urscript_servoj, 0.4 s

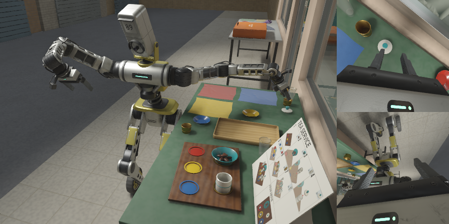R joints -46 142 52 82 153 -112 40, 369 -217 265, -57 17 -81, -10 -98 -14, 110. L joints 94 146 -81 65 -116 70 34, -206 799 119, -22 52 -83, 92 40 0, 45. Torso joints 290. Base. Camera 1401 568 755, -85 -27 -45, -31 95 0
servoj([-0.7954, 2.4850, 0.9115, 1.4227, 2.6718, -1.9555, 0.7060]) # right
rq_move(0) # right
servoj([1.6408, 2.5423, -1.4166, 1.1387, -2.0264, 1.2158, 0.5966]) # left
rq_move(150) # left
set_torso([0.290])
set_base([0.000, 0.000, 0.0000])

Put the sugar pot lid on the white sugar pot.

servoj([1.6363, 2.5112, -1.4266, 0.9832, -2.0248, 1.1592, 0.5421]) # left
set_base([0.000, 0.000, 0.0002])
